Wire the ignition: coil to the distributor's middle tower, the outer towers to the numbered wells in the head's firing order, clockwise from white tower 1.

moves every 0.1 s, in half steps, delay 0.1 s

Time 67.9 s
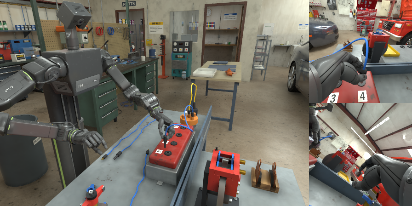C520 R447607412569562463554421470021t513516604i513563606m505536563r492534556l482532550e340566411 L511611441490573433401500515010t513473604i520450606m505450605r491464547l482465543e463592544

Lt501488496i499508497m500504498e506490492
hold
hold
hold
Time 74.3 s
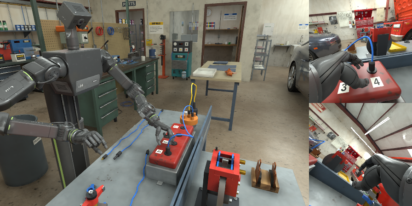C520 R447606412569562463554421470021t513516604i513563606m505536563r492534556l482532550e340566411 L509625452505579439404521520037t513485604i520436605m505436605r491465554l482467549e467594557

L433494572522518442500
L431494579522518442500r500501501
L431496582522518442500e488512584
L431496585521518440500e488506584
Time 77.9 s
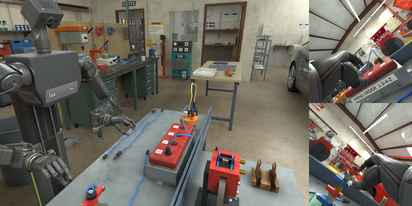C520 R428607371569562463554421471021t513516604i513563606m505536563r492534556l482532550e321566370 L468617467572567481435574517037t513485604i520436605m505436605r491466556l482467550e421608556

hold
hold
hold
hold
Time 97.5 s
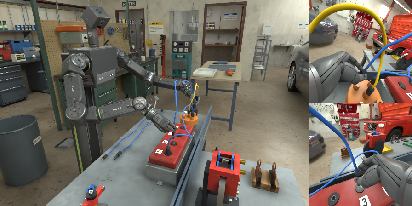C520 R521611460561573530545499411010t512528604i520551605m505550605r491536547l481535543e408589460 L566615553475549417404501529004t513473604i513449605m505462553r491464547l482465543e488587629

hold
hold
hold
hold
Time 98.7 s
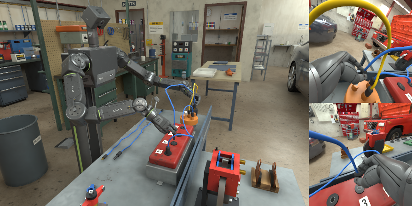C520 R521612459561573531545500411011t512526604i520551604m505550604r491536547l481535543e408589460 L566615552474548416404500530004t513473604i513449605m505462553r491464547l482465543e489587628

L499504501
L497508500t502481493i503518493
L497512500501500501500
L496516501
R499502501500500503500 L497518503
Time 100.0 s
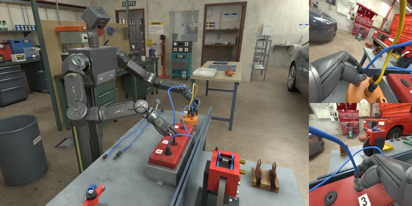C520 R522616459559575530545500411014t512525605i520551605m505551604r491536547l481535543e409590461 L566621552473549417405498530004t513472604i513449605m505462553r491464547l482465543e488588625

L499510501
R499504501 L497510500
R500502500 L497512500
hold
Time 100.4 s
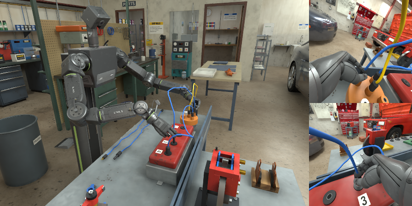C520 R521617459559575530545500411014t512524605i520551605m505551604r491536547l481535543e409590461 L566623552473549417405499530004t514473604i513449605m505462553r491464547l482465543e488588624

hold
L496508501
hold
hold
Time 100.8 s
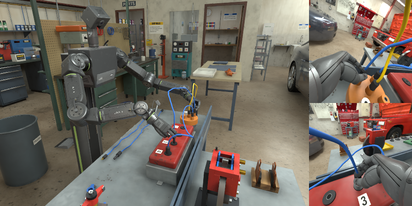C520 R522617459559575530545500411014t512524605i520551605m505551604r491536547l481535543e409590461 L566624552473549417405499530004t514472604i514449605m505462553r491464547l482465543e488589623

Rt502515496i499495499
hold
R499500501t502519493i498492497m500491496 Lt500487496i502512496
R499504501t503528488i498487495m500487494r500500501 L499504501t500497499i500503499
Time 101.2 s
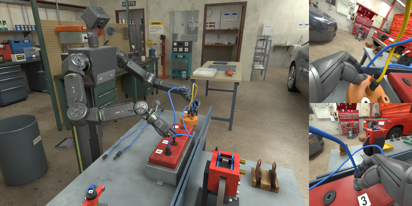C520 R521617459559575530545500411015t513525605i520552605m505551605r491536547l481535543e409590461 L566624552473549417405499530004t515472604i514449605m505462553r491464547l482465543e488589624

R499510501t503529487i498486494m500486493 L499502501503500500500t500501500i500499500
R499516501m499485493 L497496500509500498500t500501500i500499500
R499520501r500501499 L497488500517500495500t500502500i500498500
R499522501 L497480497526500490500t500502500i500498500
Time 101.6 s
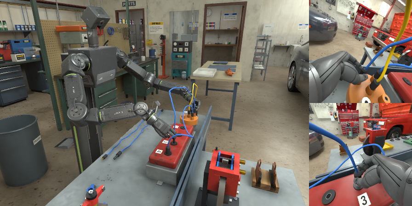C520 R521619459559575530545500411014t513525604i520551605m505552605r491536548l481536543e409591462 L566624552473550418405498530007t515474605i514447605m505462553r491464547l482465543e488589624

R497524503t503530487i497485494m501484492 L496474496532500487500t500503500i500497500
R497528503t504533484i497483493m501482491 L495470494536500486500t500503500e521460532
R499530501t504536481i497481492m499481490 L496470493537500485500t498502500i499498500m500501504r500500503l500501501
R499528501t505539478i497480491m497480488 L497474494535500487500m500502506r500502505l500502505
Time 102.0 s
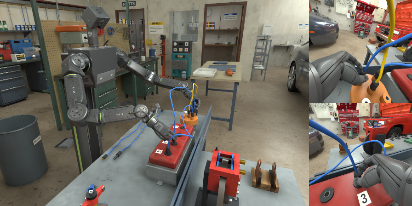C520 R521621459559575530545500411014t513525604i520552605m507552605r491536547l482535543e409592463 L566622552476562425404499529011t515477605i514444605m505462553r491464547l482465543e490585629

R499532501m500479488 L497480497529500490500m500501506r500503504l500501503
R499534501t503538479 Lm500500505r500501504l500500502
R500532500t504539478i495481492m499480490 Lm500499503r500501504l501500501
R499528501 Lm500500502r500500503
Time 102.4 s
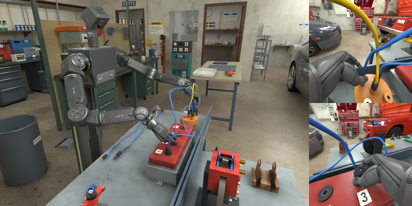C520 R521625459559575530545500411013t514526604i522551605m505552605r491536547l482535543e409593464 L566618552481577439404500529012t513478605i513443605m505464560r491466552l481467546e493579631

R499526501 Lm500500502l500500501
R499528501t504539477i502479491 Lr500500501l500500501
R499530501 Ll500500501
Ll500500501
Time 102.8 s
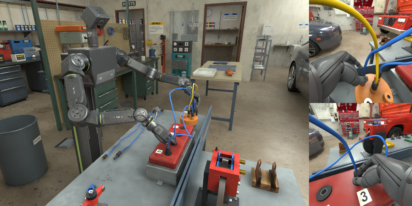C520 R521626459560574530545499411014t515526604i515552605m506552605r491536547l482535543e409593464 L566618552482577440404500529012t513478605i513443605m505464562r492466555l482467548e493579631

R499528501 Ll500500501
R501520501 Ll500500501
R501514501
R501510501 Ll501500501
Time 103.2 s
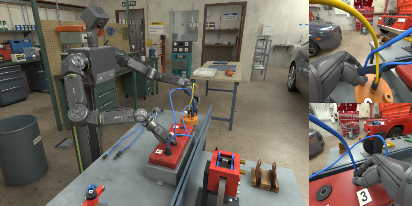C520 R521626459560574530545499411014t516526604i515552605m506552605r491536547l482535543e409594464 L566618552482577439404500529012t513478605i513443605m505464562r492466555l482467549e493579631

R500506503
hold
hold
hold
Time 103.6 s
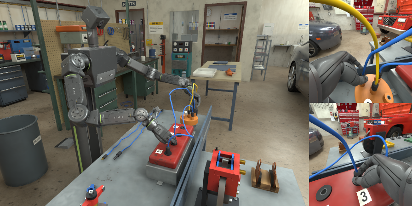C520 R521626459559575530545500411014t515526604i515552605m506552605r491536547l482535543e409593464 L566618552481577440404500529012t513478605i513443605m505464562r492466556l482467550e493579631

Lt500498500i500501500
L500500500t500495500i500505500
Lt499495500
L501502499t499495500i500505500
Lt500495500i501505500
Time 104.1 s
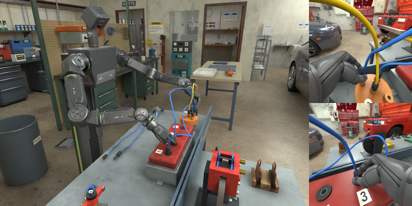C520 R521626459559575530545500411014t515526604i515552605m506552605r491536547l482535543e409593464 L566618552481577440404500529006t513474605i513447605m505464562r492466556l482467550e493579631

L499504499t500495500i500505500
L497512500500500497500t500495500i500506500
L497520500499500493500t500495500i501506500
L497528500498500489500t500494499i501506499
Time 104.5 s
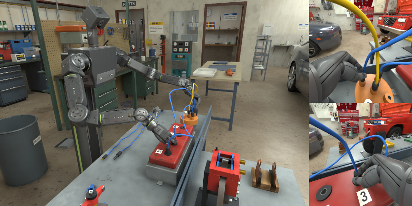C520 R521626459559575530545500411014t515526604i515552605m506552605r491536547l482535543e409593464 L566619552482578439404501529000t513469605i513453606m505464562r492466556l482467550e493579631

L497534500498500489500t499497500
L497542500498500489500t499491497i501508497m500500499
R501508501 L499546501t498489496i501510496m500500498r500500498l500500499
L497548500500500494500m500500497l500500498
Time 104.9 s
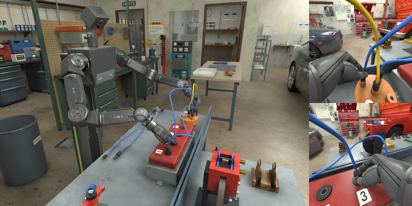C520 R521626459559575530545500411014t515526604i515553605m506552605r491536547l482535543e409593464 L566620552488577437405509529000t517469605i514453606m505464562r492466556l482467550e492581631

L497550500r500500497
L497550500m500500498l500500498
L497546500
L497536500505502506500
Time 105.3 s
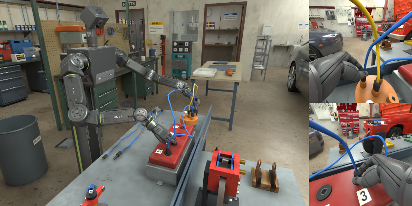C520 R521626459559575530545499411014t515526604i515553605m506552605r491536547l482535543e410593464 L567621552490576436405512529000t519468605i514452606m505464559r492467553l482467547e491583631

L497522500507502510500t494489497i501514496m500499498r500499499l500499499
L499508499509500516500t494490497i501513496
L499498499511500517500
L499498499508500515500
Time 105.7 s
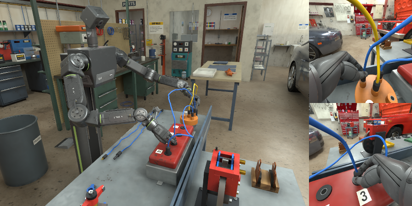C520 R521626459559575530545500411014t515526604i515553605m506552605r491536547l482535543e409593464 L566620552487577437405507529000t517468605i513453606m505463557r492466552l482466546e491582631

Lr500500499
hold
hold
hold
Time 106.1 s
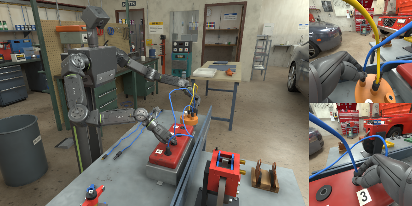C520 R521626459559575530545500411014t515526604i515552605m506552605r491536547l482535543e409593464 L566620552483578439405502530000t515468605i513453606m505463557r492466551l482466546e493580631

L497506500
L497512500500500497500
L497520500499500493500
L496530501498500489500
L496540501498500489500
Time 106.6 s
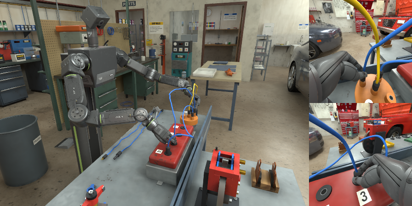C520 R521626459559575530545500411014t515526604i515552605m506552605r491536547l482535543e409593464 L566620552485577438405505529000t516469605i513453606m505463557r492466551l482466546e492581631

L496550501
L497554500
Rt504538478m498479488 L497556500503500500500
L496556498
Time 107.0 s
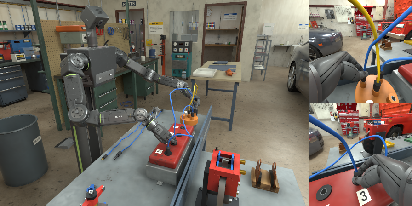C520 R521626459559575530545500411014t515526604i515553605m506552605r491536547l482535543e410593464 L567621552490576436405511529000t519468605i513452606m505463557r492466551l482466546e491583631

L494552500
L496524496
L496502496505500506500t489489497i503517495
L499488496508500512500t490488496i503518494m500500499r500499499l500500499
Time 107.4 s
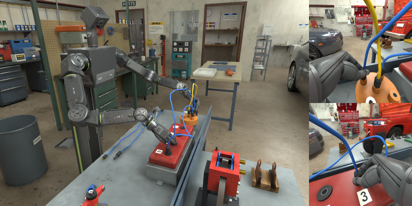C520 R521625459559575530545499411013t514526604i514553605m504552605r491536547l482535543e409593464 L566624552489577437405511529000t524467604i513449607m505463557r492466551l482466546e490584631

L499476496508500517500t491487496i503520493
L499476496t493485495i504521493m500500498r500499498l500500498
Lt494484494i504521492m500500498
Lt499482493i504519492m500500498r500499498
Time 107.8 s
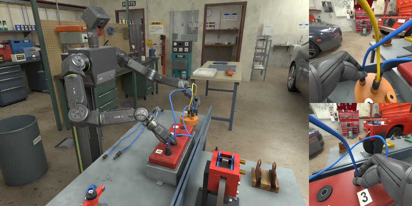C520 R522625459559575530545499411014t514525604i514552605m504551604r491536547l482535543e409593464 L566621551483578439404503529000t515468605i513455606m505463555r492465549l482466544e492581631

L500492503t500482493l500499499
Lm500500499
L500492503500500500500r500500499
hold
Lm500499499
Rt502522492i502488496m500490496 Lt501486494i503514494m500499500
R497506500t501500500i500499500m500499500 Lt500498498i501501499m500501504r500500502l500500501
Rt500499500i499501500m500501500 L501490504t499512500i499487500m500501507r500501503l500501503
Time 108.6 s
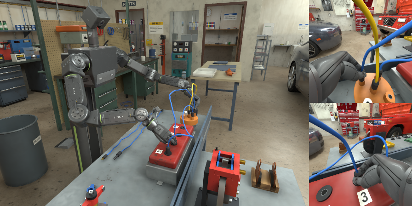C520 R522625459559575530545500411014t514525604i515552605m504551604r491536547l482535543e409593464 L566621551483578440404501529000t513467605i514456606m505462553r492464547l481465543e492581631

Rt500499500i499502500m500502500 L501490504t500516500i499482500m500500505r500502507l500502504
R493502501t499499500i499502500m500503500e500494494 L502492509t500516500i499483500m500500505
R486498497497500500500t499498499i499503500m500503500 L502496514t500508500i499492500m500501503
R472492490492498500500t499492499i501509500m500509500r500499503l500498502 L500492527501500499500r500500502l501501503e502490517
